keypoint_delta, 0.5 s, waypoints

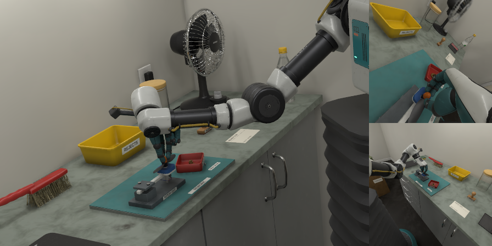R -148 635 1637, 0 100 0, 26 0 96, 11, tips 14 33 124, 23 61 125, 6 58 124, -10 43 56, -22 42 51. Base. Camera 742, -4 31 95, 99 14 0

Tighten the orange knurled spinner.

R500499499528500490471501509t501494501i500506501m500509501r500498505l501497508 B500500500
